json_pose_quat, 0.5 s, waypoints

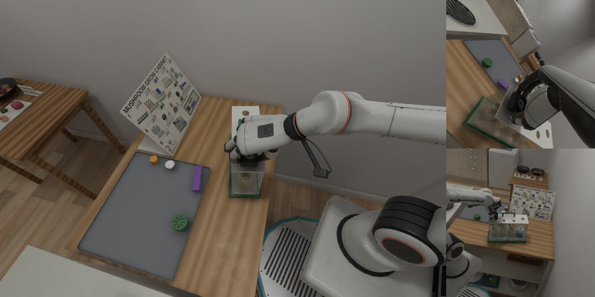R 475 -3 250, 21 -18 -96, 85 52 9, 50, tips 21 28 176, 33 100 178, 9 100 178, -14 61 79, -31 60 72. Base. Camera 341 312 791, 34 -46 -82, -83 -55 -4
{"arm": {"position": [0.475, -0.003, 0.250], "rotation": [0.135, 0.487, 0.862, -0.025], "gripper": 0.050, "thumb": [0.021, 0.028, 0.176], "index": [0.033, 0.100, 0.178], "middle": [0.009, 0.100, 0.178], "ring": [-0.014, 0.061, 0.079], "little": [-0.031, 0.060, 0.072]}, "base": [0.000, 0.000, 0.000]}

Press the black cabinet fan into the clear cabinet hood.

{"arm": {"position": [0.476, -0.001, 0.256], "gripper": 0.036, "thumb": [0.023, 0.053, 0.171], "index": [0.032, 0.088, 0.176], "middle": [0.008, 0.087, 0.174]}}
